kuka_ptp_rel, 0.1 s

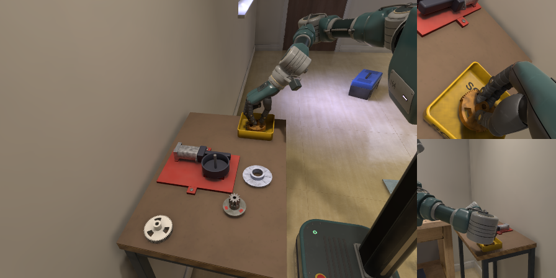R joints 72 55 -88 133 -141 76 -106, 443 -89 42, -1 0 -100, 98 18 -1, 8, tips 15 34 124, 24 56 126, 6 58 125, -10 43 56, -22 42 51. Torso joints 671. Base. Camera 428 639 521, 21 -76 -61, -97 -22 -6

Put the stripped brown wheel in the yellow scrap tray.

PTP_REL {A1 -0.20, A2 -0.07, A3 -0.13, A4 -0.21, A5 -0.29, A6 -0.19, A7 0.02}
GRIP(0.0)
SET_thumb({thumb_x -0.9, thumb_y -5.0, thumb_z 1.9})
SET_index({index_x 0.7, index_y 4.2, index_z 1.7})
SET_middle({middle_x 0.1, middle_y 2.4, middle_z 1.0})
